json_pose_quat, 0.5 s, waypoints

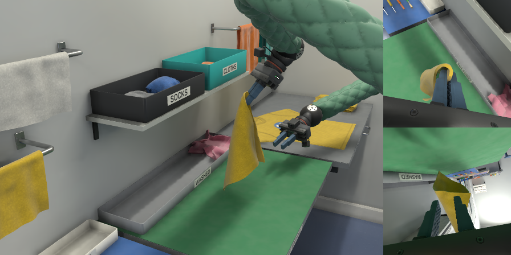R 574 -186 121, 31 90 -31, -95 32 -1, 24. L 633 12 334, 46 45 -76, 70 -71 1, 3. Base. Camera 207 1148 684, 46 -82 -34, -88 -48 -1
{"right": {"position": [0.574, -0.186, 0.121], "rotation": [0.480, -0.474, 0.654, 0.341], "gripper": 0.024}, "left": {"position": [0.633, 0.012, 0.334], "rotation": [0.127, -0.868, -0.358, -0.319], "gripper": 0.003}, "base": [0.000, 0.000, 0.000]}

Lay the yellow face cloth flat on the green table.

{"right": {"position": [0.566, -0.172, 0.124], "rotation": [0.501, -0.441, 0.670, 0.324]}, "left": {"position": [0.633, 0.022, 0.334], "rotation": [0.171, -0.812, -0.472, -0.298]}}
